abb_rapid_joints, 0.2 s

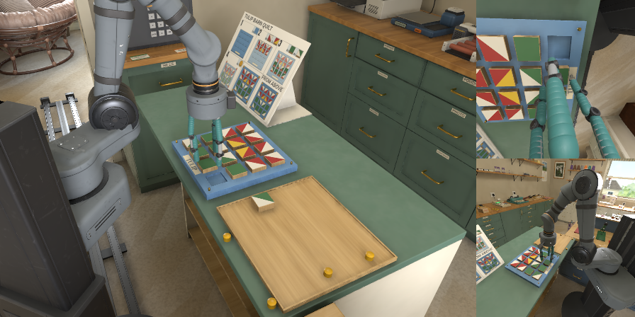R joints 7 43 5 140 -10 40 28, 360 -188 66, 1 0 -100, -100 -2 -1, 60. Torso joints 732. Base. Camera -411 -568 671, 76 29 -58, 36 -93 0
MoveAbsJ [6.6,43.5,5.1,140.2,-10.0,39.9,27.9], vmax, fine, tool0;
g_MoveTo 60.2;
Set_torso [732.3];
Set_base [0.0,0.0,0.0];

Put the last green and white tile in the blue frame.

MoveAbsJ [11.3,45.1,6.6,136.9,-11.1,42.2,21.6], vmax, fine, tool0;
Set_torso [733.2];
Set_base [0.1,0.1,0.0];
